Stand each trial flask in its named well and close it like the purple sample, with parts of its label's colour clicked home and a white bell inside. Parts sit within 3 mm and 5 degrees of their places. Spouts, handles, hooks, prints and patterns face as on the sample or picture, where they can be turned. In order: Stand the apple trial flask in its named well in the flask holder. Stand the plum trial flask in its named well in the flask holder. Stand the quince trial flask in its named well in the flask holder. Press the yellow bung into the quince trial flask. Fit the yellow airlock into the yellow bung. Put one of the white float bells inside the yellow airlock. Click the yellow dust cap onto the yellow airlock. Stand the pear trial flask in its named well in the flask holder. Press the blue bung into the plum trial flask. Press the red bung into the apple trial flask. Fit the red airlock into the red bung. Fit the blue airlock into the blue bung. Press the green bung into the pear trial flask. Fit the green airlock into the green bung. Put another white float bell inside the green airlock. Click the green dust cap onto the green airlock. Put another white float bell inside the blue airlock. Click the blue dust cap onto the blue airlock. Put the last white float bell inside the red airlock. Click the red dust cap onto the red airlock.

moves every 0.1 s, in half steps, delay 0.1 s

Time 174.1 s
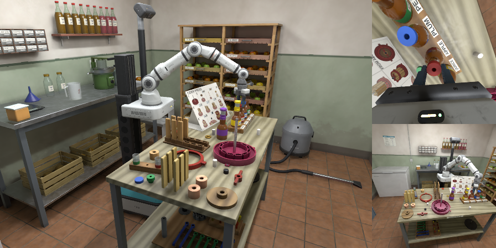C520 R598621669501600500554499416036e515523681

R498492500500492502500
R500494500500486500500
R500496500500482498500
R498496500500482498500
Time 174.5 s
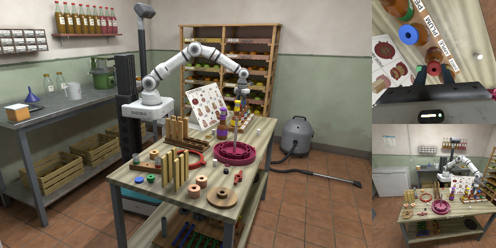C520 R598621669500600500559500419036e515523681

R498496500500486500500
R500500500
R500506500
hold
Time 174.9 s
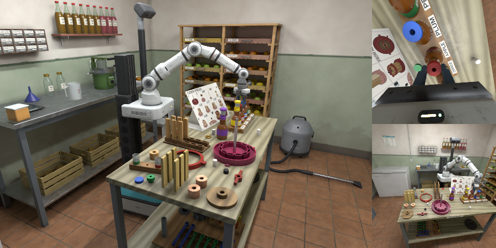C520 R598621669500600500566500425036e515523681

hold
hold
R500504500500500502512
hold
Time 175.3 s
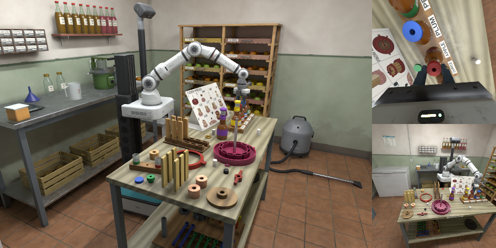C520 R598621669501600500566500425036e515523681

hold
hold
hold
hold
R500482500
